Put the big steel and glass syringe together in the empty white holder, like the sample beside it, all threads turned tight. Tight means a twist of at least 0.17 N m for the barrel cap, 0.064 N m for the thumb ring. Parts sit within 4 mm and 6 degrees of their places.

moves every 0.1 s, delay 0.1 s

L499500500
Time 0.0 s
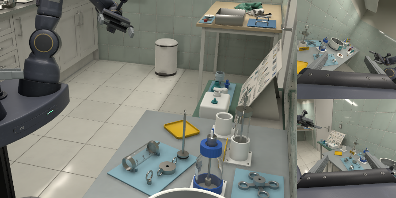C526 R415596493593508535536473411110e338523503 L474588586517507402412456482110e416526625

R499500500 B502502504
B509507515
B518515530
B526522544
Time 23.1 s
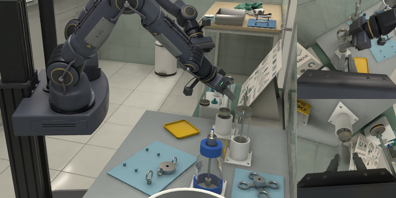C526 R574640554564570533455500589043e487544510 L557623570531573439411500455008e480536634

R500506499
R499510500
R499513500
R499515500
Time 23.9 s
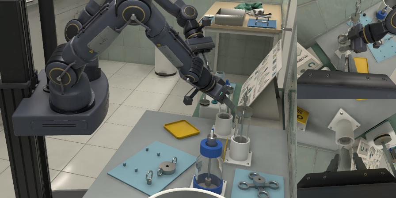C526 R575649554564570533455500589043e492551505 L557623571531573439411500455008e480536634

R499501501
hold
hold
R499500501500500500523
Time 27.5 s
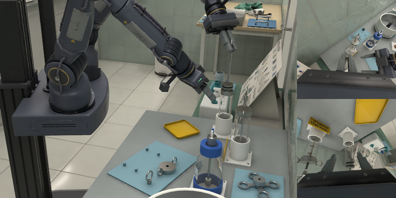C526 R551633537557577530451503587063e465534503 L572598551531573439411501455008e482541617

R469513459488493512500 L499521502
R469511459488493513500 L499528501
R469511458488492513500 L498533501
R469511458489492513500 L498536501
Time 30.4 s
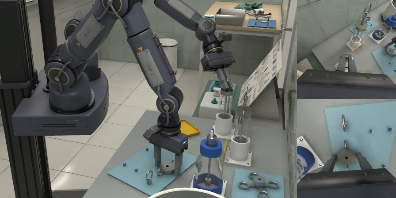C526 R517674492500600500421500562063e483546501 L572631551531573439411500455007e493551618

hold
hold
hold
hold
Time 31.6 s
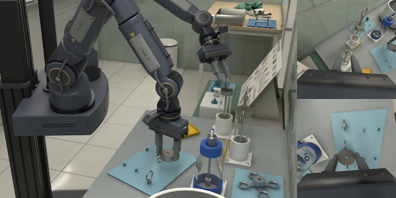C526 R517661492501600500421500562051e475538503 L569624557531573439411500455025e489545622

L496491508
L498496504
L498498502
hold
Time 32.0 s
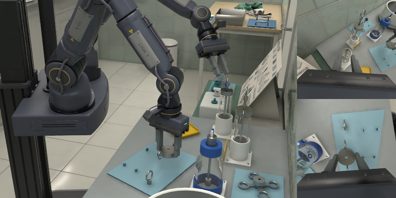C526 R517659492500600500421500562051e473537503 L568622559531573439411500455025e486543624

hold
R504494506500499500500 L499502501497501499536
R510489513500498500500 L500506502494503498500
R519480524500496500500 L501511504489505497500
R526474532500494500500 L500513505485506496500
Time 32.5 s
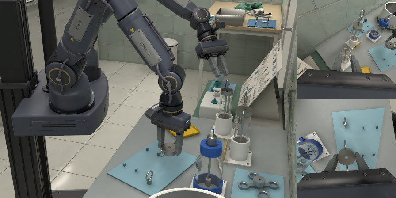C526 R519657494500600500421500561051e473536505 L568623559531570436410499456025e488544628

R531469537500494500500 L500515507483507495500
R531467537500494500500 L500515507482507494500
R531466537500494500500 L500516508481507494500
R530467536500494500500 L500514508481507494500
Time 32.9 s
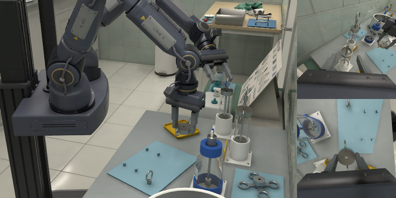C526 R532646508500600500416500554051e473534510 L569629561528551419406496466061e498555646

R531466537500493500500 L500515508481507493500
R530467536500493500500 L500514506482507493500
R531466537500494499500 L500515504482507493500
R531467536500494499500 L501513500482506494500
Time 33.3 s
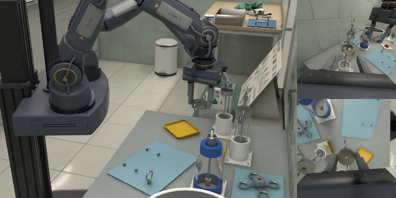C526 R545632523500600500411500545051e477535516 L569636564522525406403497476061e507575660

R531468536500494500500 L501510492485504495500
R531470537500494500500 L501507484488503496500
R532475539500494500500 L502502478493502498500
R531483537500494500500 L502500475
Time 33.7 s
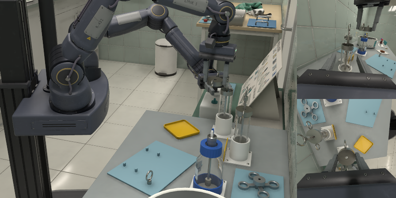C526 R559618538500600500407500538051e485538524 L570640562517502401401500483061e511594661

R525497530501494500500 L503499475
R519508523501495499500 L503500476
R511511513 L502499481500500499500
R504508505 L501499488
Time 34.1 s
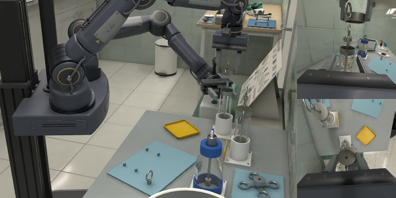C526 R570616551499600500405499530051e495546532 L572641551516500401401499484061e514598653

L499499494500500500500
hold
hold
L499499501500500500469
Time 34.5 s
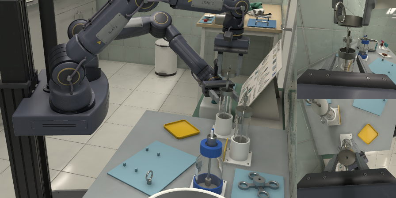C526 R572619553500600500404500529051e496547533 L572641548516500401401500484061e514598651

hold
hold
hold
hold
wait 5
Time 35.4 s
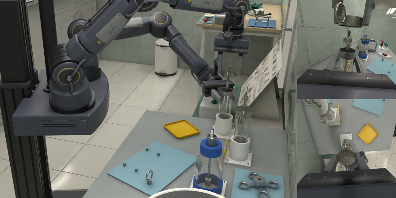C526 R572619552500600500404500529051e496547533 L572641548516500401401500484043e514598651

hold
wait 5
R499502501
R499506501
R499511500
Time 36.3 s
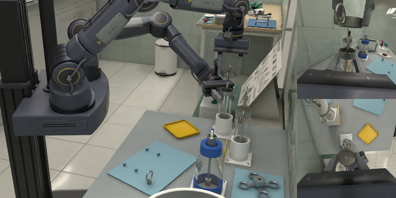C526 R572619553500600500404500529051e496547533 L572641548516500401401500484043e514598651

R499515500
R498519500
R499521500
R499520500
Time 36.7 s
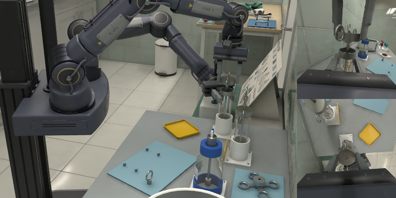C526 R571627553500600500404500529051e498548532 L572641548516500401401500484043e514598651

R499516500
R498511500
R499506500
hold
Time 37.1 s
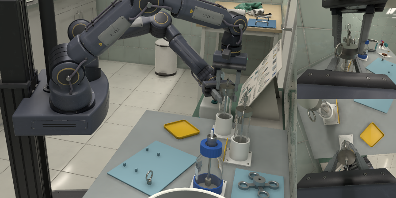C526 R572633553500600500404500529051e499550532 L572641548516500401401500484043e514598651

L499499499
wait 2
R499501500500514500500e500500508
R499501501500529500500
R499501501500542500500
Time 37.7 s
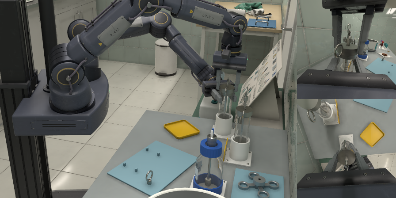C526 R572633553500600501406500535051e499550533 L572641548516500401401499484043e514598651

R499501501500549500500
R499501500500553500500
R499501501500553500500
R499501501500554500500
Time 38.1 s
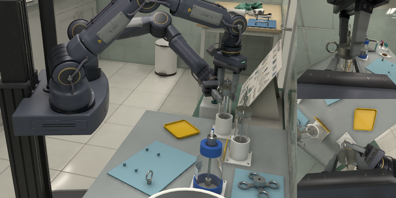C526 R572633553500600500449500586051e498549538 L572641548516500401401500484043e514598651

R499501501500554500500
R499501501500555500500
R499501501500554500500
R499501501500554500500
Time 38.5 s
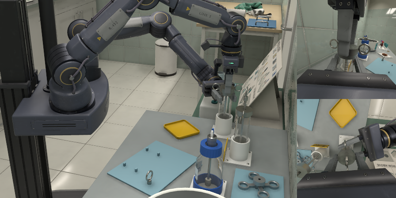C526 R572633553500600500524500597051e498549543 L572641548516500401401500484043e514598651

R499501501501554500500
R499501501501554500500
R499501501500555500500
R499501501500554500500
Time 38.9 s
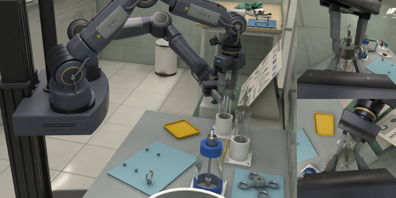C526 R572633552500600500585500553051e497549549 L572641548516500401401500484043e514598651

R499501501500554499500
R499501501500555499500
R499501501500553500500
R499501501500553500500e501507517
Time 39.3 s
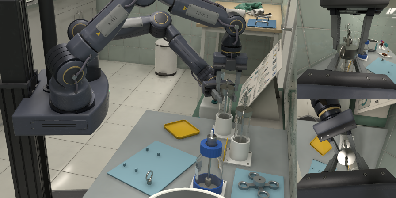C526 R572633552500600500598500478051e497550554 L572641548516500401401500484043e514598651

R499501501500554499500
R499501501500547499500
R499501501500537500511
R499501500500521500500
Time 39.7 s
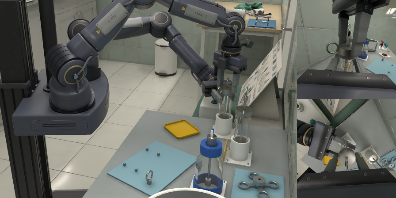C526 R572633553500600500558500418051e496552560 L572641548516500401401500484043e514598651

hold
hold
hold
hold
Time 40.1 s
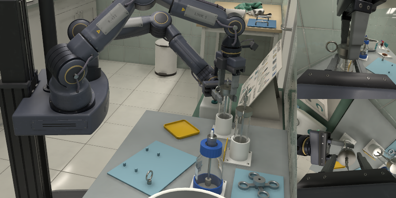C526 R572634553500600500542500409062e497552562 L572641548516500401401500484043e514598651

R499499500
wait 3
R498493499500495500500
R498486499500489500500
R499482500500484499500
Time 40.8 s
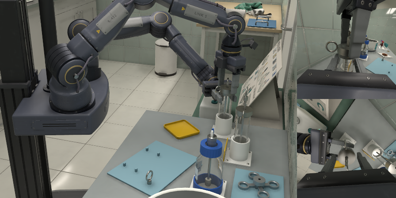C526 R571632552500600500546500411062e496552561 L572641548516500401401500484043e514598651

R499483500500480499500
R499489500500472500500
R499495500500463500500
R499499500500454500500
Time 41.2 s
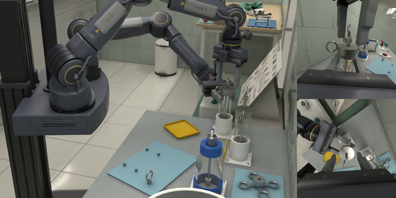C526 R571627552500600500574500433062e495549558 L572641548516500401401500484043e514598651

R499500500500448500500
R499500500500444500500
R499499500500445500500
R499499500500444500500e503501489
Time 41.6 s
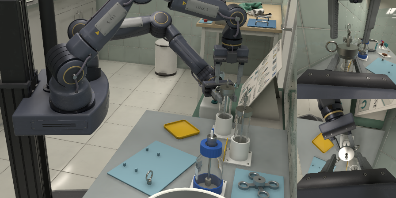C526 R572627553500600500600500502062e495548553 L572641548516500401401500484043e514598651

R499499499500444500500
R498499500500445500500
R499499500500444500500
R499499500500443500500
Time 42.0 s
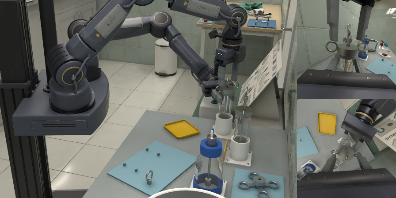C526 R571627552500600500567500574062e495547548 L572641548516500401401500484043e514598651

R499499500500445500500
R499499500500445500500
R499500500500445499500
R498499500500445499500
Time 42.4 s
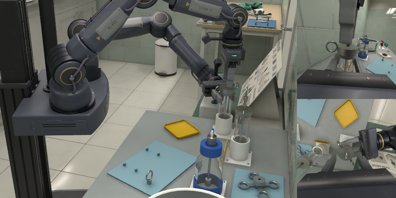C526 R572627552500600500493500600062e496547542 L572641548516500401401500484043e514598651

R498499500500444500500
R499500500500443500500
R499500500500445500500
R499499500500445500500
